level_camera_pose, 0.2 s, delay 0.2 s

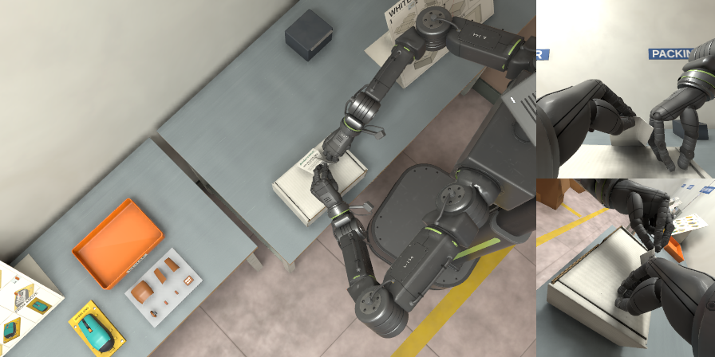R 118 1445 474, 3 100 -4, -75 -1 -66, 6, tips 13 30 104, 18 48 105, 3 49 105, -11 49 102, -23 51 92. L 72 1380 419, -7 37 93, 68 70 -23, 0, tips 12 -33 104, 19 -40 105, 5 -44 105, -8 -36 47, -18 -35 43. Base. Camera 1540, -6 96 27, 100 7 0
R530861368503600496425499434006t500500500i500500500m500500500r500500500l500500500 L518845355493537593568570477000t500500500i500500500m500500500r500500500l500500500 B500500500

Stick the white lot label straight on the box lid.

R530862369503600496424500434006 L517842356t503487496i498508496m500505498
